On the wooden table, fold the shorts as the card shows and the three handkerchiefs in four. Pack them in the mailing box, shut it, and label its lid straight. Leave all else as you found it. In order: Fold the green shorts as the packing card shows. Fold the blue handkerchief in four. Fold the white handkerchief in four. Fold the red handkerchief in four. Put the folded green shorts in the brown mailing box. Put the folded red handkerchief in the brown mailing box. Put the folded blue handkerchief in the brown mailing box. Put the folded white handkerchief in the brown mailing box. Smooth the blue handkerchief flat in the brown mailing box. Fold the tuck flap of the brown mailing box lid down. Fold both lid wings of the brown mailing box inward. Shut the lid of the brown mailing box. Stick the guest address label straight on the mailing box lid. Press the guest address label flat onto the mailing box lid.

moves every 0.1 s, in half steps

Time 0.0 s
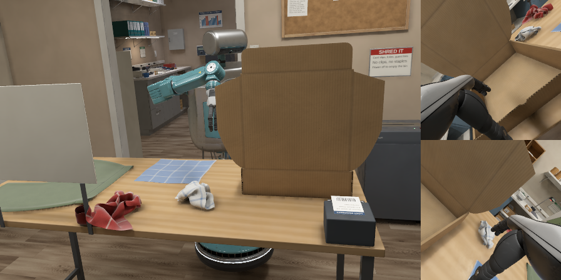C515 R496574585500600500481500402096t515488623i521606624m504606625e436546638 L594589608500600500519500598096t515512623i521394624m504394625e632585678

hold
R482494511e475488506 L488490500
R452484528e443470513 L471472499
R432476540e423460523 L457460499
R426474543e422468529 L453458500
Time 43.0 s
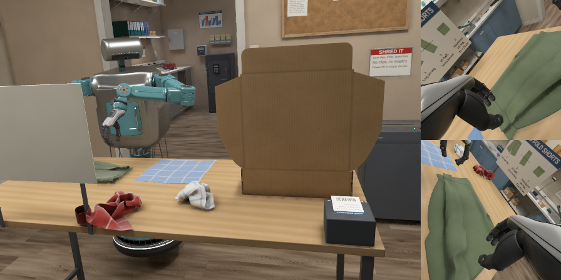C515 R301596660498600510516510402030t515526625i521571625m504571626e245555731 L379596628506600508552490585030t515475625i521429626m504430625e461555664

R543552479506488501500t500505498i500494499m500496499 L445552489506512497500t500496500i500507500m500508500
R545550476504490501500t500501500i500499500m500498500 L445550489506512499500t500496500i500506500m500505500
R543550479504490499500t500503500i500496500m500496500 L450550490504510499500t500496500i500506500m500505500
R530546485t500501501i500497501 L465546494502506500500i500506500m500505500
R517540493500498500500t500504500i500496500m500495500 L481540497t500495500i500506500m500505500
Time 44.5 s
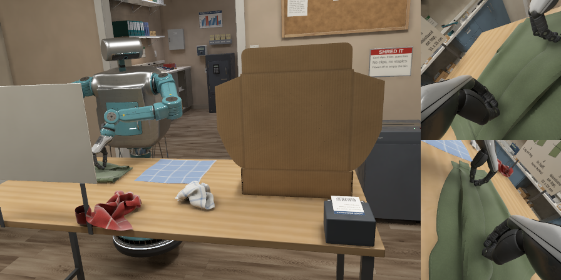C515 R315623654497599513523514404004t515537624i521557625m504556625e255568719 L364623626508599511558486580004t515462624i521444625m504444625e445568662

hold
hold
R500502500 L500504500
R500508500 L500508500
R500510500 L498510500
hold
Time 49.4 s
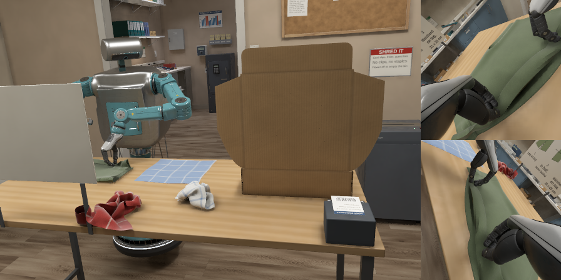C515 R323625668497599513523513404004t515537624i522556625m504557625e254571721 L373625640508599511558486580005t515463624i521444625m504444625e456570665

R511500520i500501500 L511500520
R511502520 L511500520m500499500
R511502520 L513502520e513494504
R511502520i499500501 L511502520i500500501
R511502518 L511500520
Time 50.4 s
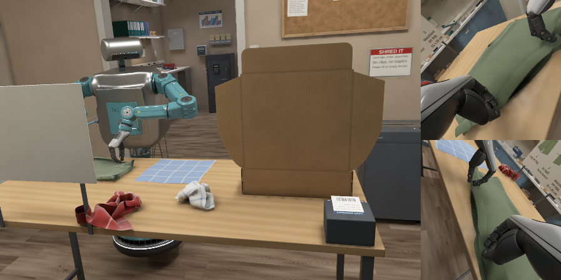C515 R329625677497599513523513404005t515537624i521557626m504557625e255573721 L378625651508599511558486580006t515464624i521443626m504443626e462570668

R509500515i501499499e501496496 L511500518m500501499
R507500515 L509502519
R507502515m501500499 L511500518i501500500
R506502513 L509500515
Rt500499500
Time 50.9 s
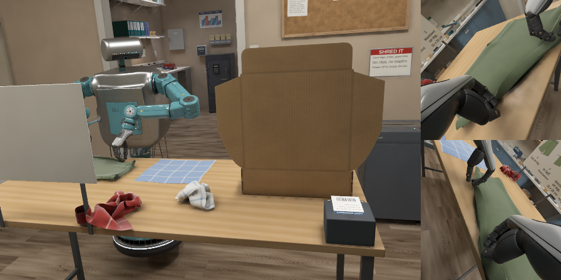C515 R330625681497599513523513404004t515537625i521556625m505556625e256573721 L381625655508599511558486580005t515464624i522443625m504444625e465570670

Rt500500499i500501500 L500500502m500499501
Li499500500
Rm499501501
hold
R500498500502500500500t500501500i500501500 L502498498t500502500i500497500m500497500
R491484495506500501500t499500500m500502500 L509482492t500503500i500496500m500495500
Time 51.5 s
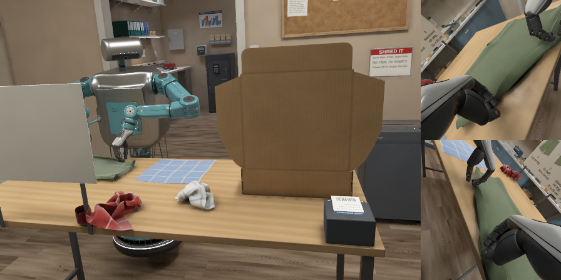C515 R330624681497599514523515404005t515537624i521557625m504557625e256573721 L381624655508599512558486580007t515464624i521442625m504442625e465570670

R482466489513500504500t500498500i500502500 L518464487t500502500i500498500m500497500
R475454486515500504500t500493500i500507500m500507500 L523454482t500506500i500494500m500495500
R475450484515500504500t500496500i500503500m500502500 L523454482t500503500i500498500m500499500
R461448484t500492500i500507500m500507500 L527450477498498500500t500507500i500493500m500494500
R448446482498502500500t500497500i500502500m500502500 L530446473494494503500t500502500i500498500m500498500
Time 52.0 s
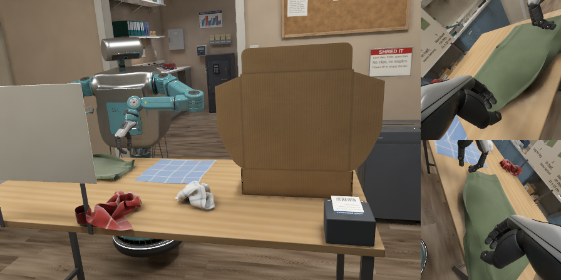C515 R322612677494597524523525406018t515530624i521563625m504563625e253565720 L388612650507599510557487581020t515471624i521436625m504436625e471564671

R440444481491504497500t500492500i500508500m500508500 L532442470492490503500t500507500i500493500m500493500e530464511
R438444480489506498500t500498500i500503500m500502500 L534444470494490503500t500502500i500498500m500498500
R436444480490506500500t500493500i500507500m500507500 L534444470494490503500t500507500i500493500m500493500
R438444480492504499500t500498500i500502500m500502500 L534444470494490503500t500501500i500499500m500499500
R438444480491504497500t500492500i500507500m500507500 L532444470492490503500t500507500i500494500m500494500
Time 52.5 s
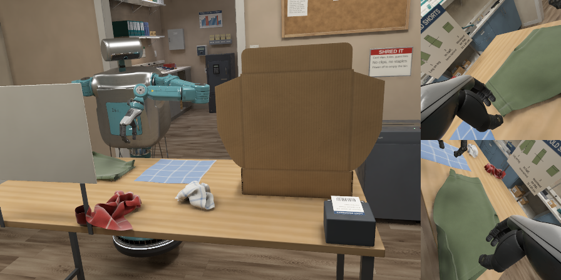C515 R307598672496599516519516403031t515524624i521570625m504570625e245557731 L395598643503600505551494586032t515476624i521430625m504429625e478555675

R438444480491504497500t500497500i500502500m500502500 L532444470492492503500t500502500i500499500m500499500
R438444482492506499500t500493500i500507500m500507500e484470537 L534444470495492505500t500507500i500493500m500493500
R442446481490506500500t500493500i500506500m500506500 L532446472495490505500t500507500i500493500m500493500
R462464488m500506500 L521466482
L507488493
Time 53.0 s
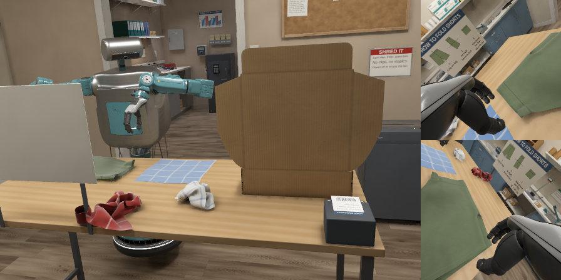C515 R292584668499600508515509402049t515515624i522579625m504579625e241550740 L403585636500600500544500590049t515485624i521421625m504421626e483550679

R498500498
hold
hold
L500500500
hold
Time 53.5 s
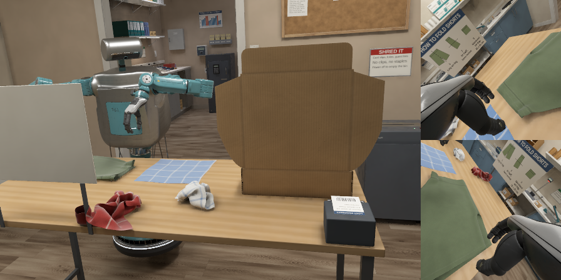C515 R292585667498600509515509402050t515514624i522579625m504579625e241550740 L403585635500600500544500590050t515486624i521421625m504421626e483550679

hold
hold
hold
hold
hold
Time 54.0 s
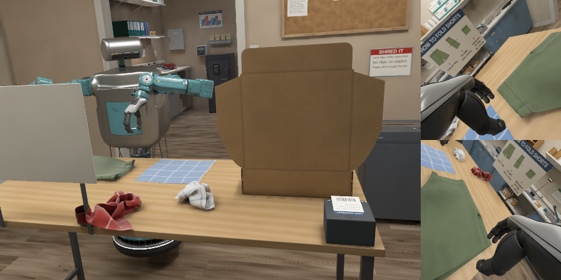C515 R292585667498600509515509402050t515514624i522579625m504579625e241550740 L403585635500600500544500590050t515486624i521421625m504421626e483550679

R503524481500502500500t500503500i500498500m500498500 L488524486502500498500t501497500i500502500m500503500
R506548465500504500500t500506500i500493500m500492500 L475548470504500497500t501494500i500508500m500505500
R509562454500506500500m500495500 L467562461506500497500i500507500m500505500
R509560454500506500500t500507500i500494500m500494500 L468560463506500497500t500493500i500506500m500507500
R509558458500506500500t500510500i500492500m500495500 L468558465504500497500t500490500i500505500m500511500
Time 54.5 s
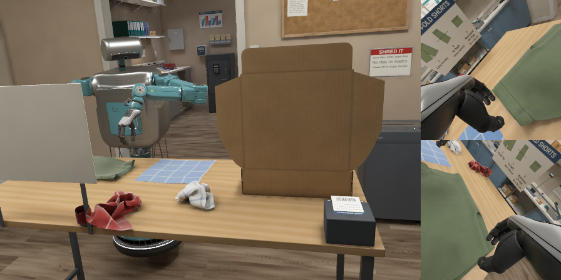C515 R294597658499600509511509401036t515521624i521572625m504573625e244556733 L396597627502600505544495589036t515479624i521428625m504428626e476555673

R509558458498506500500t500510500i500490500m500492500 L468558465504500499500t500489500i500507500m500507500
R509558456498506500500t500510500i500490500m500489500 L470558464504500499500t500489500i500511500m500510500e460518476
R509556458498506500500t500504500i500496500m500494500e519522470 L472558466504500497500t500494500i500510500m500506500
R506554473t501508498i499495499m500497499e513518482 L480552477i500505500m500506500
R500548486t500499500i500499500m500498500 L490550491t500496500i500504500m500505500
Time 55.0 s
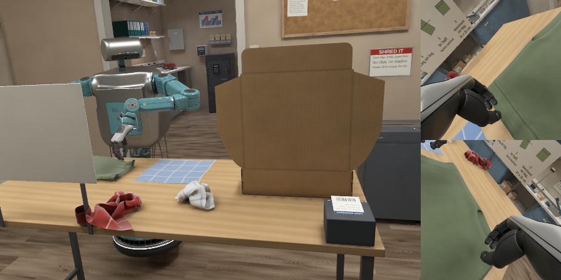C515 R296612648499600509507509401014t515533623i521561625m504563625e249562726 L390612620504600508544491589013t516467625i521440625m504439626e466561668

R499546492t500502500i500497500m500495500 L497546496t500493498i500504499m500503499
R499546492i500498501m500496500 L498546498t500499500i500502500m500503500
R499546492t500502501i500497501m500496500 L497546496t500498499i500502499m500502499
R499542494t500503500i500497500 L497542496t500493498i500505499m500504499
R497526496t500502500i500499500m501500500 L498526498t499500500i500501500m500501500
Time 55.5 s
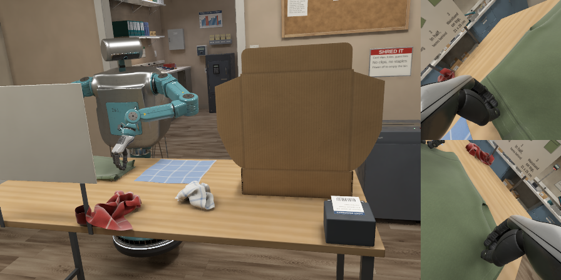C515 R296624646499600509507509401008t515534624i521557626m504558625e251568725 L389624619504600508544491589001t516460623i521445624m504444625e464567668

Rt500506498i500495498m500497499 Lt500495498i500503499m500502499
Rt500501500i500499500m500499500 Lt500503502i500498501m500498501
Rt500502500i500498500m500499500 Lt500501500i500499500m500501500
R500500500t501506498i499496498m500498499 Lt500498500i500502500m500501500
Rt501513495i499491496m500496498 Lt501493498i500505499m500504499
R500502500t500499501i500503501m500501501 Lt500496499i500503499m500502499
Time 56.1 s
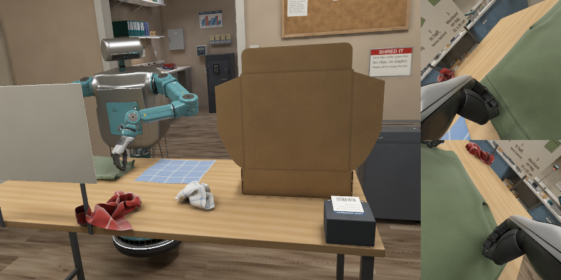C515 R296624646499600508507508401000t516540623i521553624m504556624e251568725 L389624619504600508544491589000t515460623i521446625m504445625e464567668

R500506500m500502501 Lt500499500i500501500m500501500
R500508500 Lt499505502i500496501m500496501
hold
Rt500499500 Lt500504501
hold
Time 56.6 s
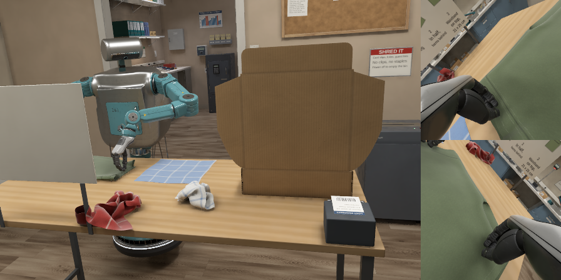C515 R296625646499600508507508401004t515537624i521556625m504556625e251569725 L389624619504600508544491589004t515463624i521443625m504443625e464567668

hold
R500502500
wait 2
R497502496 L504502510
R497502492 L506502521
R494502491 L508502525
R494502491i501502500 L508502525
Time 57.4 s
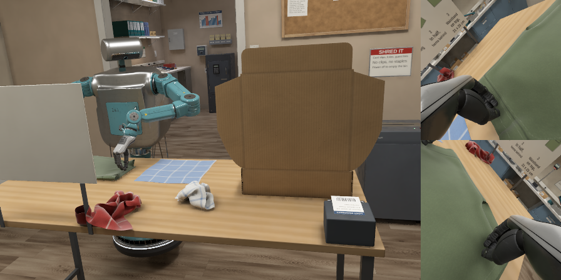C515 R295626645499600508507508401004t515537624i521556625m504556625e251569725 L390624622504600508544492589005t515463624i521443626m504443625e466568670

R494502489i501503500m500501501 L508502525
R494502489 L508502525
R494500491 L508502525
R494500491i500503501 L508502525i500501500
R494502491 L508502525t500501501
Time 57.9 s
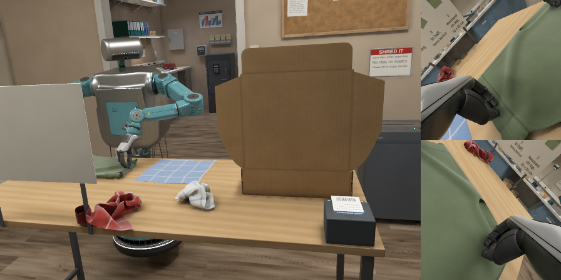C515 R294626643499600508507508401005t515537624i522557625m504556625e252569723 L392625628504600507544492589005t515463624i521443626m504443625e470568672

R494502491 L510502525
R493502493m499502500 L510502525
R493502493i499501501 L508502525t500502500e513492508
R495502493 L508502525i500501499
R495502493m500501501 L508502525
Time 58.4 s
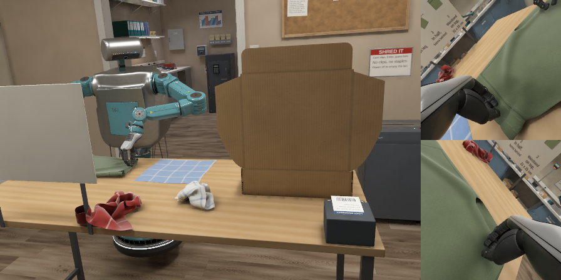C515 R293626641499600508507508401005t515537624i521557625m504557625e253568723 L394625636504600507544492589005t515463625i521443626m504443625e474567675

R495502493 L510502525t499500500
R494502491 L508502525t500499500
R494502491 L508502525
R495502493 L508502521
R495502495i501502501 L506500513
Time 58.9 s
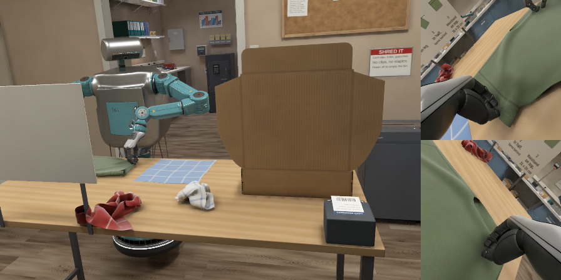C515 R292626639499600508507508401005t515537624i521556625m504557625e253568722 L397625642504600507544492589004t515463624i521444625m504443625e477567677

hold
Lt500501500
Ri500503500 Li499500501
hold
R500490500t500496500i500508500m501505500 L504490499t500504500i499495501m500496500
R500470500i500508501 L514472500i500494500
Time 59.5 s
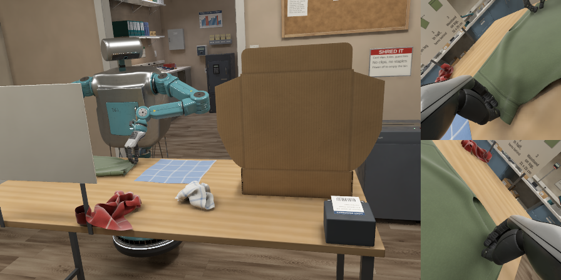C515 R291625638499600508507508401007t515536624i521558625m504558626e253568722 L397624643504600508544491589006t515464624i520443626m504442625e478566678

R502452500t500495500i500508500m501507500 L522456500t500505500i500493500m500495500
R504446501t500495500i500503500m500504500 L525450502t500505500i501495499m500495500
R511444504500496498500t500495500i500502500m499504500e493472497 L527448493500504500500t500505500i501497500
R527444514498490498500t500495500i500502500m499503500 L529444477498514502500t500505500i501496500m500495500
R538442522496484499500t500495500i500503500m500504500 L533442466496522503500t500504500
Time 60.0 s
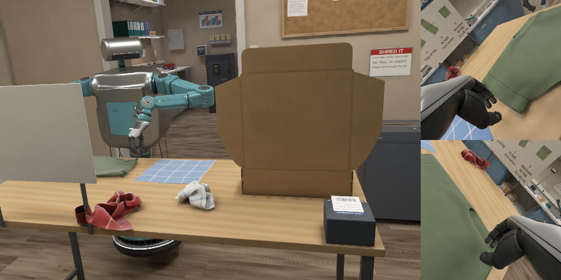C515 R293613639500600508509508401021t515529624i521566626m504565625e251562721 L403613642504600507546492588020t515470624i521436625m504436625e484559682

R541442526494482499500t500496500i500503500m500504500 L535442464494524503500t500505500i500496500m500496500
R541442526494482499500t500496500i500504500m500504500 L535440464495524505500t500504500i500496500m500496500
R540442524496482499500t500496500i500504500m500504500 L535440464495522505500t500505500i500495500m500495500
R540442524496482499500t500495500i500504500m500504500 L535442464495522505500
R541442526496482499500t500495500i500504500m500504500 L535442464494524503500t500505500i500496500m500496500
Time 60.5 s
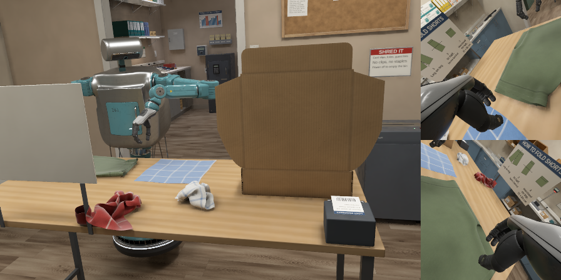C515 R305595646499600502526502404034t515523624i521571625m504572625e250557722 L413595631501600502566498575034t515477624i521429626m504429625e490553688

R532456519496486499500 L528454471496520503500
R516478510 L514478486
hold
hold
L500500500
B501500499
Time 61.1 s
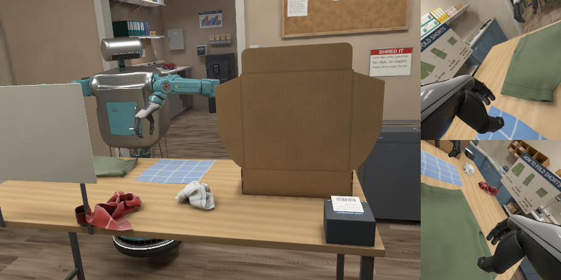C515 R309589649500600500532500405040t515519624i521574626m504574625e250555722 L417589627500600500572500569039t515481624i521426626m504426625e491551688

B505502491
B514506476
B524509459
B532511446
B537512439
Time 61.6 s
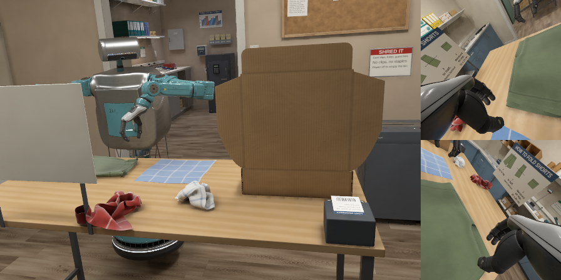C515 R297590647500600500521500402040t515519624i521574626m504574625e246556727 L401589613500600500580500560039t515481624i521426626m504426625e482551665

B538513436
B536512439
B531511448
B523508460
B513505475
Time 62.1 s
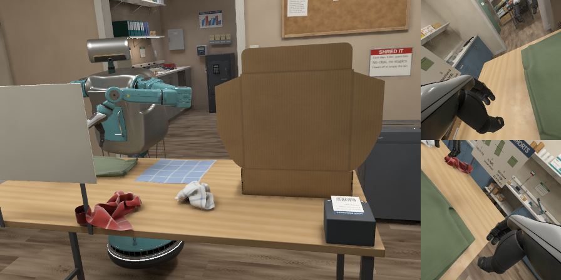C515 R273590647500600500500500400040t515519624i521574626m504574625e241556736 L368590592500600501591500542040t515481624i521426626m504426625e458551626

hold
hold
hold
hold
hold
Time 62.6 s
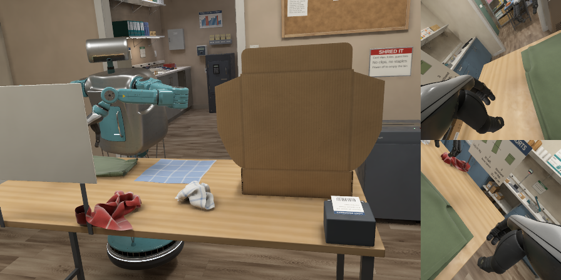C515 R272590648500600500498500400040t515519624i521574626m504574625e241555737 L366589592500600500591500541040t515481624i521426626m504426625e456551624

hold
R536502494500490500500 L511504504500504500500
R569506489500480500500 L520508509500506500500
R587508486500476500500 L524510512500508500500
R587508486500478500500 L524510512500508500500
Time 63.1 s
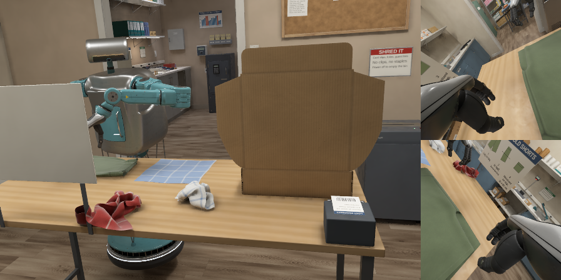C515 R283590646500600500510500400040t515519624i521574626m504574625e243557731 L369591593500600500593500537040t515481624i521426626m504426625e459551626

R585508486500478500500 L524508512500508500500
R585508486500476500500 L524508512500508500500
R585506486500476500500e524502449 L526510512500508500500
R585506484500476500500e526500447 L524510512500508500500
R585506484500476498500e530502446 L524510512500508500500
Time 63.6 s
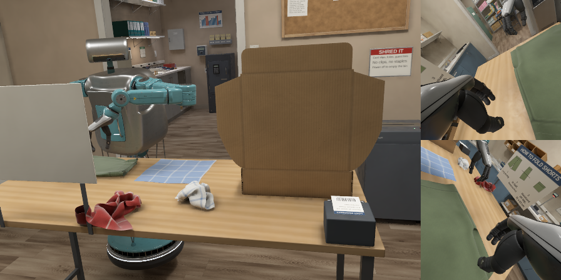C515 R306592642499600500531500405040t515519624i521574626m504574625e249558717 L376593596500600500595500530040t515481624i521426626m504426625e465550631

R585508486500476498500t500501500m500499500 L524510512500508500500t501500500
R583506486500476500500 L524508512500508500500
R585508486500476500500 L524508512500508500500
R585506484500478500500 L526510510502508500500
R585506484500478500500 L524510510502508500500
